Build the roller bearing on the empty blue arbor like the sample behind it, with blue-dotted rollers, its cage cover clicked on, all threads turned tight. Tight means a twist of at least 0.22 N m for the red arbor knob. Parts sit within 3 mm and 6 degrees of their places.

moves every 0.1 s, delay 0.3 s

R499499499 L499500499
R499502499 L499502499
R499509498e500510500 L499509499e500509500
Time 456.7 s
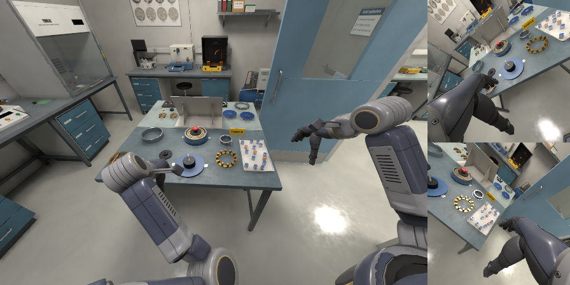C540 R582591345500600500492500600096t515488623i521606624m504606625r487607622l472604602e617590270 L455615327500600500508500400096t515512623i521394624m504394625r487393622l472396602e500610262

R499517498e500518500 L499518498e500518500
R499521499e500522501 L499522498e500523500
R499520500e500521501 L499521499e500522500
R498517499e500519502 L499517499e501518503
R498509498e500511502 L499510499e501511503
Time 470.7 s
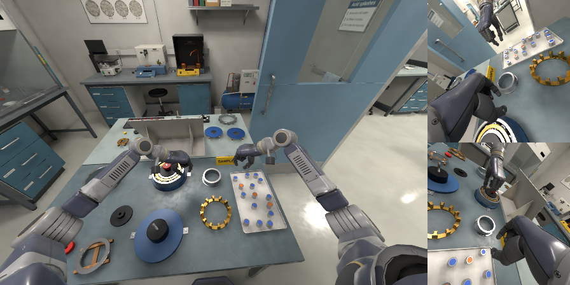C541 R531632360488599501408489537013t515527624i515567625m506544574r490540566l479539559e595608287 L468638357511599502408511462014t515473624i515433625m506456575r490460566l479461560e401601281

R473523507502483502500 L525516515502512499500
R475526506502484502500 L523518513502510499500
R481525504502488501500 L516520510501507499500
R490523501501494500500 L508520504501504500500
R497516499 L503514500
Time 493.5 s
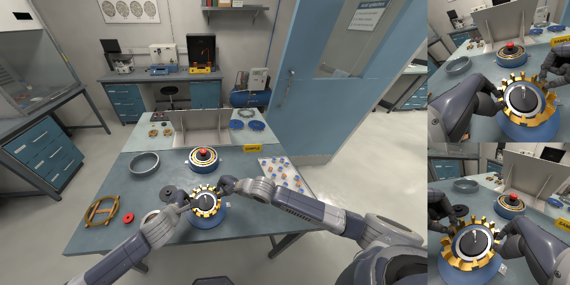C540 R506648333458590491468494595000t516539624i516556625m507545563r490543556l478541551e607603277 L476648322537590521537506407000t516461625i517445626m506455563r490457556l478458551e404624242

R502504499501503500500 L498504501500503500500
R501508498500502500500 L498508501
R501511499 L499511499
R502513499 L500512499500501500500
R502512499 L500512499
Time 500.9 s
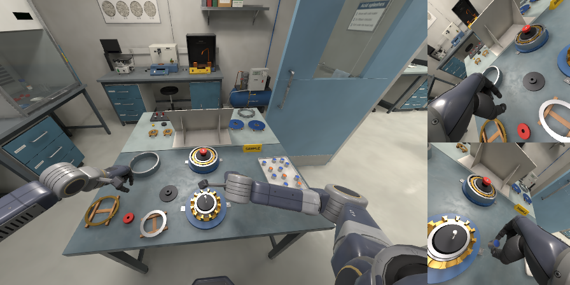C540 R513637331501600500508500600009t515529624i515563626m507545563r490542556l478541551e591600297 L415627330500600500491500400005t515468625i516438625m506456574r490460566l478461560e373571235

R448488493500500501500e444492516
R451492494500501501500e449492510
R464507495e464499502
R480522496e481507496
R493529498e496511494
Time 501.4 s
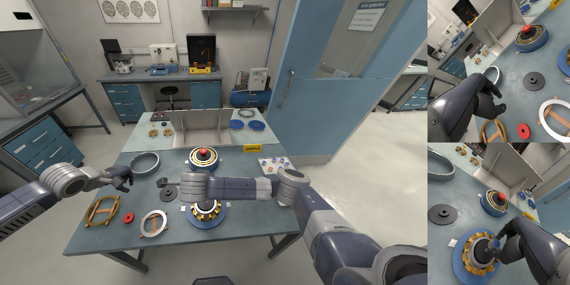C540 R485631328501600500510500600009t515529624i515563626m507545563r490542556l478541551e560598311 L415627330500600500491500400005t515468625i516438625m506456574r490460566l478461560e373571235

R499530499e502511494
R502527499
R501522499
R500512499
R501504499
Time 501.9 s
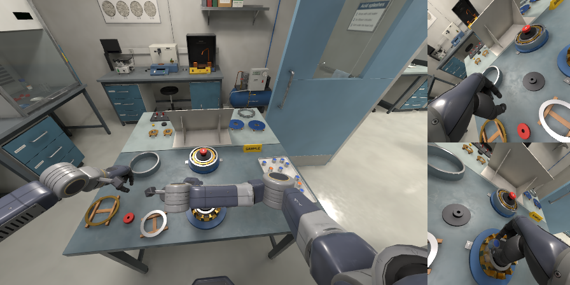C540 R476645327501600500510500599009t515529624i515563626m507545563r490542556l478541551e551602309 L416627330500600500491500400005t515468625i516438625m506456574r490460566l478461560e373571235

hold
hold
hold
hold
hold
R502498499
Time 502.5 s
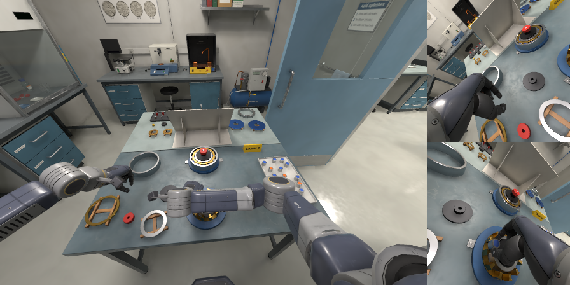C540 R476649327501600500510500600009t515529624i515563626m507545563r490542556l478541551e552603308 L416627330500600500491500400005t515468625i516438625m506456574r490460566l478461560e373571235

hold
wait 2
R502505500
R502511500t501511497i502489497r500501500
R502513500t500504499i500496499
R501511500t500499500i500501500r500499500
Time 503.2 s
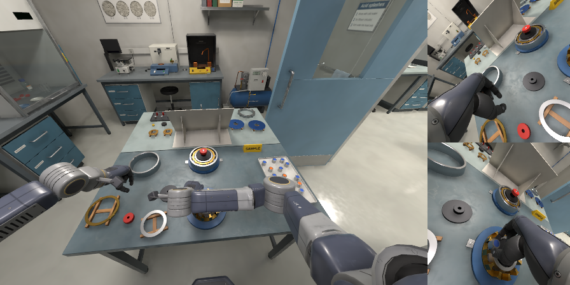C540 R476649327500600500510500600009t515529624i515563626m507545563r490542556l478541551e552603308 L416627330500600500491500400005t515468625i516438625m506456574r490460566l478461560e373571235

R502507499t500498500i500502500r500499500
Rt500497500i500503500
R501499499t500496500i500505500m500500501
Rt500496500i500506500m500501504r500498503l501498503
R500501499m499498507r500499506l501498505
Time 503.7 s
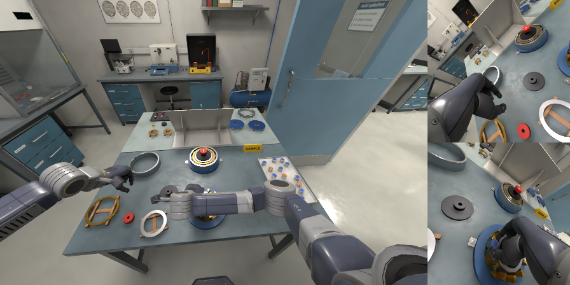C540 R477654327501600500510500599013t515527624i515565626m507545563r490542556l478541551e553606306 L416627330500600500491500400005t515468625i516438625m506456574r490460566l478461560e373571235

R501503499m499498508r500499505l500499504
R501503499m499499507l500500502
Rm500500502r500500502l500500502
Rm500500502r500500502
Rm500500502r500500502
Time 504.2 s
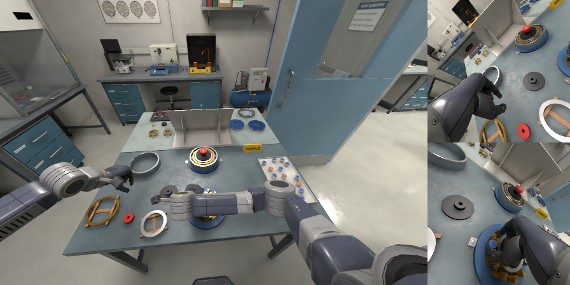C540 R477655327501600500510500600019t515523624i515571626m506543571r490540561l478540555e553606306 L416627330500600500491500400005t515468625i516438625m506456574r490460566l478461560e373571235

R501497499r500500502l500500502
R501487499i500499500r500500502e499492505
R501474499r500500502e498488508
R504460500r500500502l501500501e499485510
R509454500e503484510
R527468501e522490505
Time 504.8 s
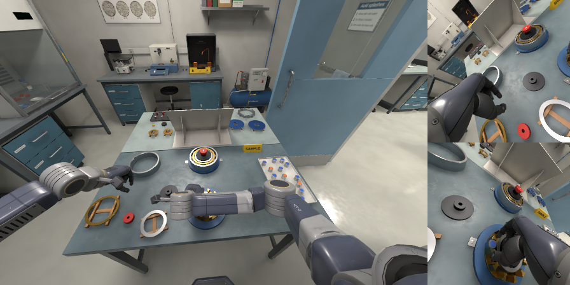C540 R477653327500600500510500600019t515523624i515571626m506543574r490540564l478539558e552605307 L416627330500600500491500400005t515468625i516438625m506456574r490460566l478461560e373571235

R545487502e542499497
R555499503500499500500e554504489
R557504504e557504482
R556506504e557503477
R555506503e556500472
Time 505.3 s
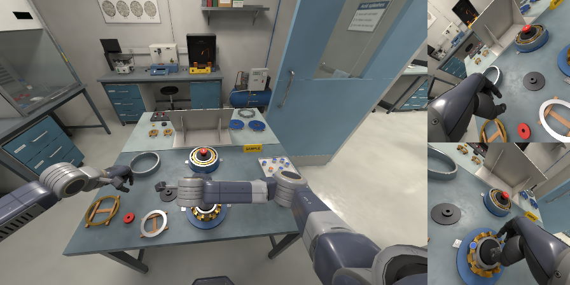C540 R491637328500600500510500600019t515523624i515571626m506543574r490540566l479539559e569600308 L416627330500600500491500400005t515468625i516438625m506456574r490460566l478461560e374571235

R555506503e555496467
R555505503500499500500e553493462
R556506504e550490457
R557506504e545487453
R556505504e540485451
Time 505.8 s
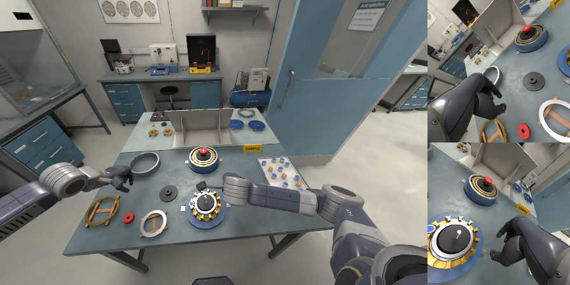C540 R521640331500600500508500600019t515523624i515571626m506543574r490540566l479539559e599599291 L415627330500600500491500400005t515468625i516438625m506456574r490460566l478461560e373571235

R556506503500499499500e534483451
R556506503e528480452
R556505504e522479454
R555505504e517479458
R555506503e513479463
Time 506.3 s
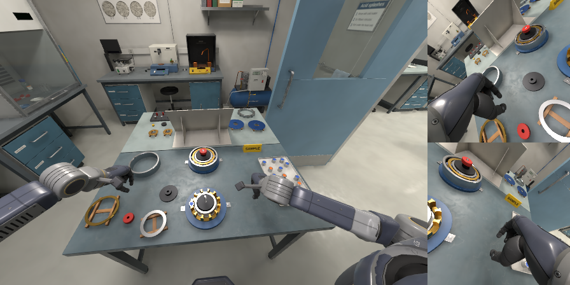C540 R547643333500600500507500600019t515523624i515571626m506543574r490540566l479539559e616593270 L415627330500600500491500400005t515468625i516438625m506456574r490460566l478461560e373571236

R555506504501499500500e509479468
R554506504e507476475
R552508503e505478482
R547512503e503485488
R531517502e500499495
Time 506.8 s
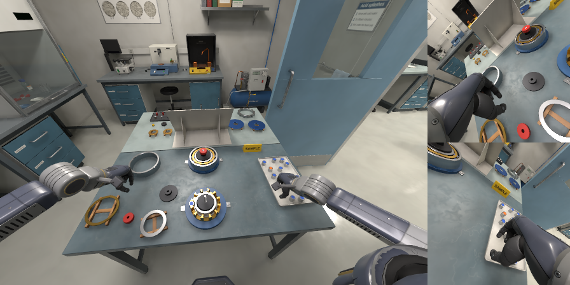C540 R581647336500600500506500600019t515523624i515571626m506543574r490540566l479539559e626578246 L415627330500600500491500400005t515468625i516438625m506456574r490460566l478461560e373571236

R513519500
R503513499
R501504499500500500500
hold
R499499499
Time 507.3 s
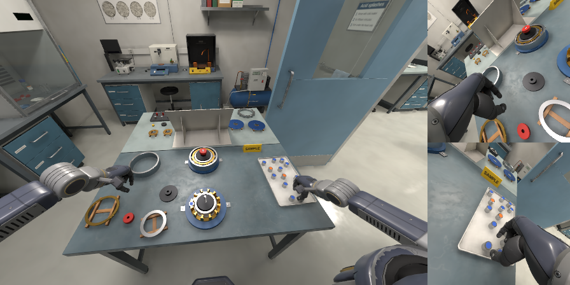C540 R598655337500600500506500600019t515523624i515571626m506543574r490540566l479539559e626577242 L415627330500600500491500400005t515468625i516438625m506456574r490460566l478461560e373571236

hold
hold
R499499499
R498499500
hold
hold
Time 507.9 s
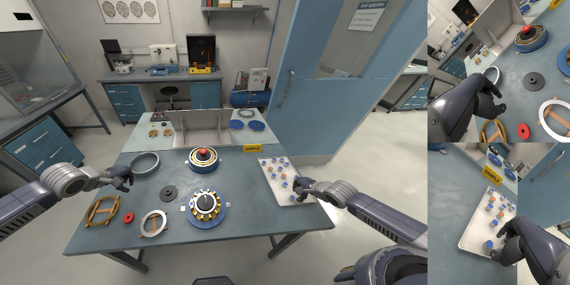C540 R598656337500600500506500600019t515523624i515571626m506543574r490540566l479539559e626577242 L415627330500600500491500400005t515468625i516438625m506456574r490460566l478461560e373571236

hold
R498507498
R497515498t500504500i500495499
R498517499i500494499
R499514499t500504500i500494500
R499508499t500504500
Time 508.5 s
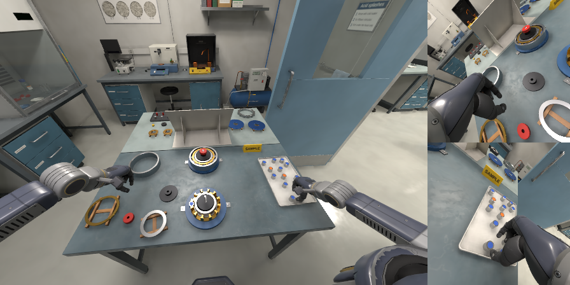C540 R597657337500600500506500600019t515523624i515571626m506543574r490540566l479539559e626579243 L415627330500600500491500400005t515468625i516438625m506456574r490460566l478461560e373571236

Ri500496500
Rt500504500i500494500
Rt500502499i500496499
Rt500507498i501491497m500500498r500500498l500500499
R500498499t501513496i502487495m500500497r500500497l500500497
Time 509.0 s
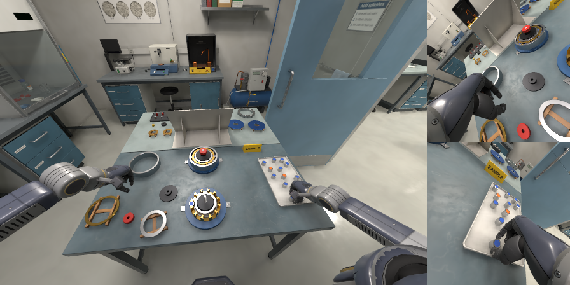C540 R596663337500600500506500600011t515528624i515565626m506543574r490540566l479539559e624584243 L415627330500600500491500400005t515468625i516438625m506456574r490460566l478461560e373571236

R499488499t501515496i502487496
R494477498m500500497r500500497
R479474496m500500497r500500497l501501498e503490502
R464476493i502487496m500500497l501501498
R454481493m500500497r500500497l501501498
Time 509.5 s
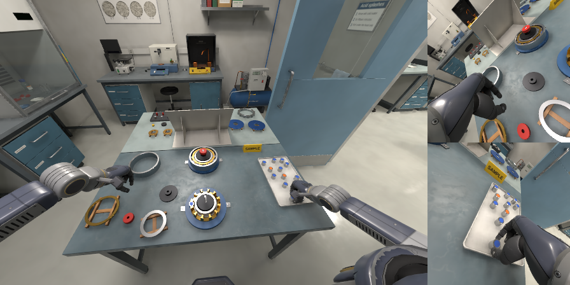C540 R596660337500600500506500600009t515529624i515562625m506544572r490540563l479539557e625581242 L415627330500600500491500400005t515468625i516438625m506456574r490460566l478461560e373571236

R449487492m500500497l500500498
R448489492500501500500m500500497r500501497l500500498e493520523
R448490492
R448490492m500500497r500501498l500501498
R449490491e485520538
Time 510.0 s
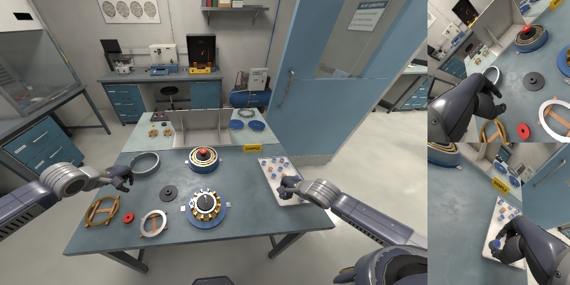C540 R577650334500600501506499600009t515529624i515563625m506544567r490540560l479540554e624585246 L415627330500600500491500400005t515468625i516438625m506456574r490460566l478461560e373571236

R449490491m500501498r500501498e480518543
R448489491499501500500e474519548
R448489491e468519549
R449490491m500501499r499502499e462517547
R449490492e457515545
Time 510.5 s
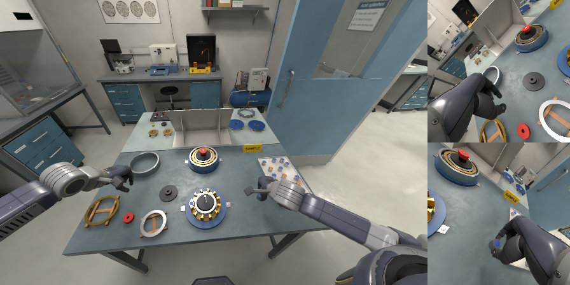C540 R549644330500600501507499600009t515529624i515563625m506544564r490541557l478541551e616596265 L415627330500600500491500400005t515468625i516438625m506456574r490460566l478461560e373571236

R449490491e452512543
R449490491500501501500e448509539
R448490491e445505535
R448490491e443501531
R449490491e442497525
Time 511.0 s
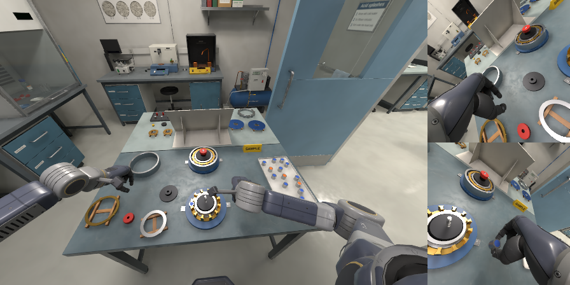C540 R520639325500600500508500600010t515529624i515563625m506545562r490543556l478541551e595605290 L415627330500600500491500400005t515468625i516438625m506456574r490460566l478461560e373571235

R449489491501500500500e442494520
R451492491e445493514
R460505492e460498506
R472517494500500501500e476503499
R487525497e491508494
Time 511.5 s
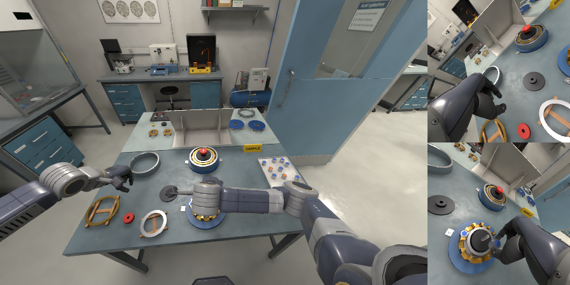C540 R492634321500600500509500600010t515529624i515563625m506545562r490543556l478541551e564605306 L415627330500600500491500400005t515468625i516438625m506456574r490460566l478461560e373571235

R497528498e502510492
R502527499e505509493
R502522499
R501512499500500500500
hold
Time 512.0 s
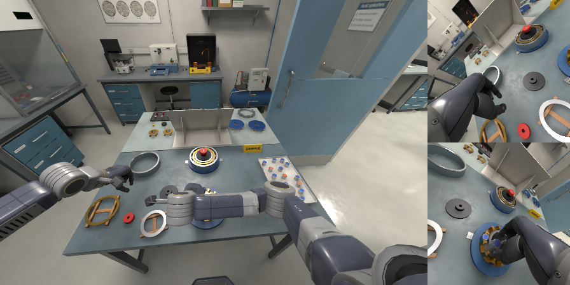C540 R479645319500600500509500600010t515529624i515563625m506545562r490543556l478541551e553608304 L416627330500600500491500400005t515468625i516438625m506456574r490460566l478461560e373571236

hold
hold
hold
hold
R502499499
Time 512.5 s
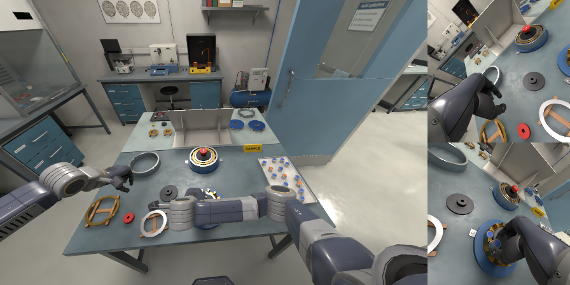C540 R479649319500600500510500600010t515529624i515563625m506545562r490543556l478541551e553609304 L416627330500600500491500400005t515468625i516438625m506456574r490460566l478461560e373571235

R503499499
hold
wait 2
R500505500
R500510500t501511497i501490497
R501512500t500504499i500497499
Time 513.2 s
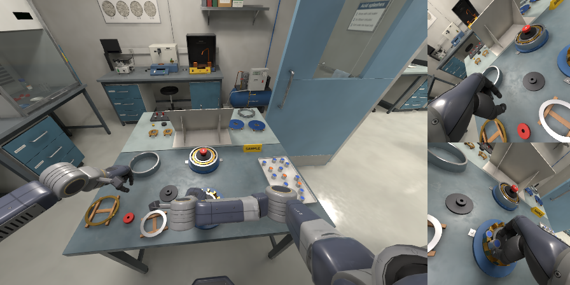C540 R479649319500600500510500600010t515529624i515563625m506545562r490543556l478541551e554609303 L416627330500600500491500400005t515468625i516438625m506456574r490460566l478461560e373571235

R501511499t500499500i500501500
R501507499t500498500i500502500
Rt500496500i500503500
Rt500496500i500504500
R501497499i500505500m500499505r500498504l500499502
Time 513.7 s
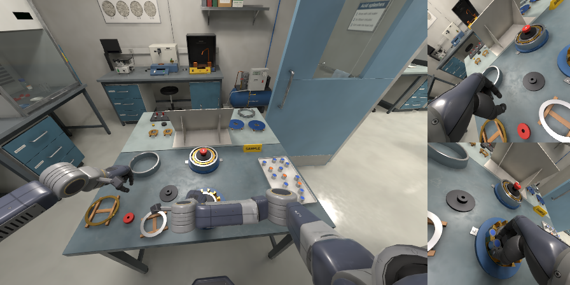C540 R479655319500600500509500600012t515528624i515565626m506545562r490543556l478541551e554612302 L416627330500600500491500400005t515468625i516438625m506456574r490460566l478461560e373571235

R501487499m500499506r500499503l500498505
R502475499t500499500r500498507l500499504e497490508
R503462500i500501500m500500506r500499504e496485511
R508457502500501500500m500501504l501500502e498484512
R523469509500502500500m500500502r500500502
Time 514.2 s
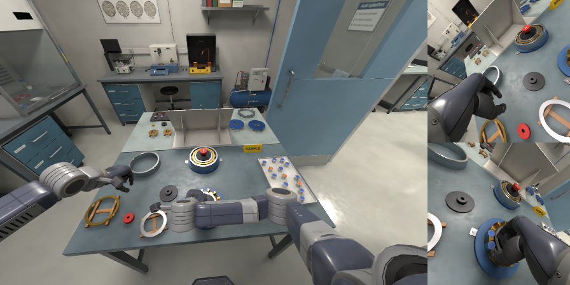C540 R479651319500600500510500600018t515524624i515570625m506544567r490542559l478540554e554611302 L416627330500600500491500400005t515468625i516438625m506456574r490460566l478461560e373571236

R540486517500503500500m500500502r500500502
R549498522500505500500r500500502l500500502
R550504522500505500500r500500502e546501488
R549506521500504500500m500500502l500500502e545499486
R548506521500504500500e543500482
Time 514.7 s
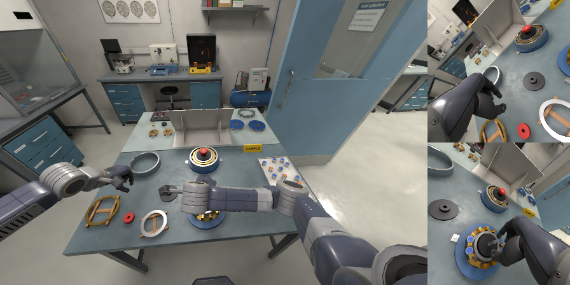C540 R492636325500600500513500599019t515524624i515571625m506544572r490541564l478540557e561606306 L416627330500600500491500400005t515468625i516438625m506456574r490460566l478461560e374571236

R548506521500505500500r500499501e540499479
R549506522500505499500m500499501e537498477
R550506522500505499500e534497477
R549506521501505500500e531497476
R549506521501504500500e528496477
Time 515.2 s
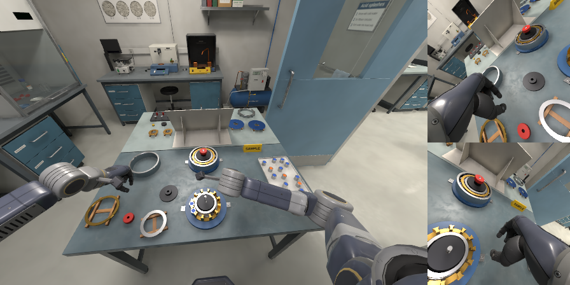C540 R518640337500600500522500598019t515524624i515571625m507544574r490540566l478540559e585606296 L415627330500600500491500400005t515468625i516438625m506456574r490460566l478461560e373571235

R549506521500504500500e524495478
R549505522500505500500e520495480
R548505522500505500500e516495483
R548506521501505500500e514495485
R549506521501505500500l501499500e512495487
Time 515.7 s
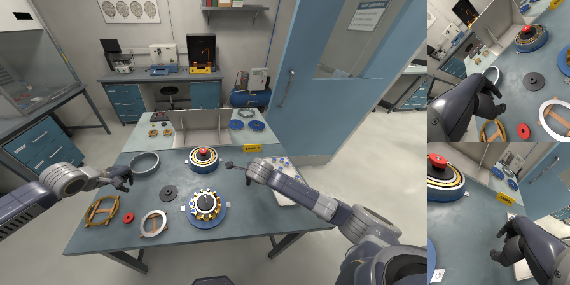C540 R544643350500600500530500595018t515524624i515571625m507543575r490540566l478540559e601604283 L415627330500600500491500400005t515468625i516438625m506456574r490460566l478461560e373571235

R549505521500504500500e509494490
R548505521500504500500e507494494
R545509520501505500500e505495497
R540513518501504500500
R526516511
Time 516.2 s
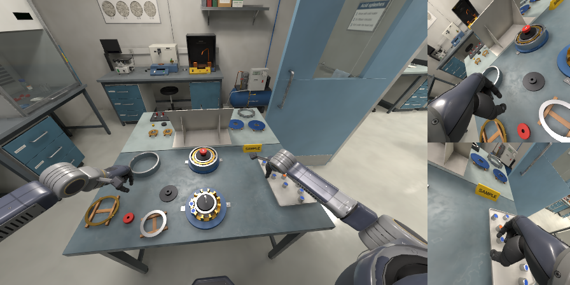C540 R573647364500600499539501592018t515524624i515571625m507543575r490540566l479539559e610601275 L415627330500600500491500400005t515468625i516438625m506456574r490460566l478461560e373571235

R512518504500501499500
R503512500
R500504499
hold
hold
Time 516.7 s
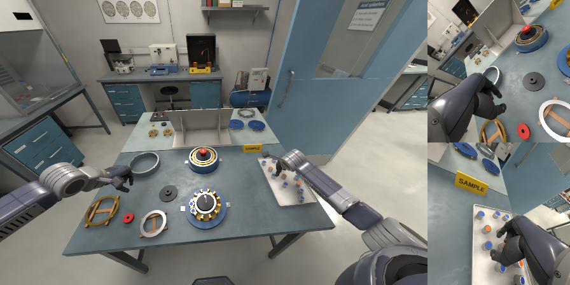C540 R586655369500600499543501590018t515524624i515571625m507543575r490540566l479539559e610601274 L415627330500600500491500400005t515468625i516438625m506456574r490460566l478461560e373571235

hold
hold
R499499499
R498499499
hold
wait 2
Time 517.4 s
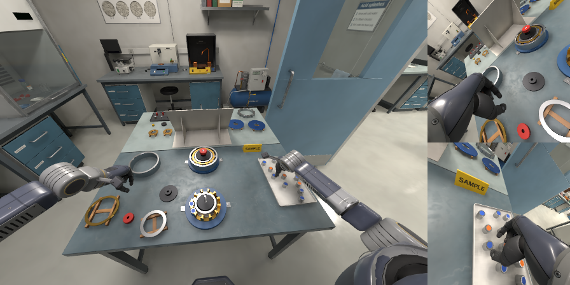C540 R585655369500600500543500590018t515524624i515571625m507543575r490540566l479539559e609602274 L415627330500600500491500400005t515468625i516438625m506456574r490460566l478461560e373571235

R499507499
R497514499501500501500t501503500i500496500
R497516499t501504500i500495500
R499514499t500504500i500495500
R500508499t500503500i500495500
Rt500503500i500495500
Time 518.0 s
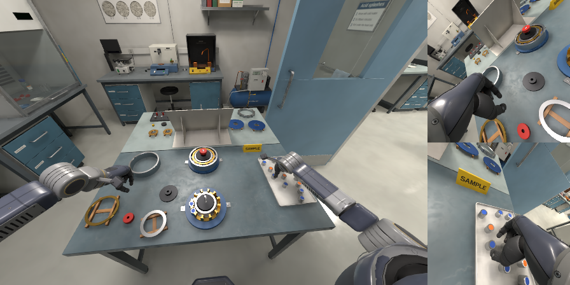C540 R584659369500600500543500590017t515524624i515570625m507543575r490540566l479539559e608604274 L415627330500600500491500400005t515468625i516438625m506456574r490460566l478461560e373571235

Rt500503500i500494500
R500500499t500501500i500497499
Rt500507498i501492497m500500498r500501498l500501499
R500498499t501513496i502488495m500500497r500500497l501500497e501496503
R499488498t501515496i502487496e504493504
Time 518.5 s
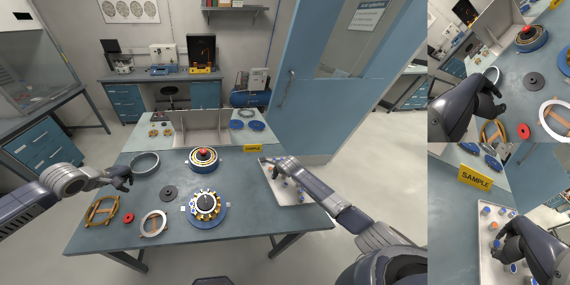C540 R584663369499600500543500590010t515528624i515564626m507543575r490540566l479539559e607606273 L415627330500600500491500400005t515468625i516438625m506456574r490460566l478461560e373571235

R495478497i502487496m500500497r500500497l501500497e504492504
R481476493500499500500m500500497r500500497e501495505
R466478489500497500500m500500497l500500498e498497507
R456486485500496500500m500500497r500500497l500500498e494501509
R452492484500495499500e491504511
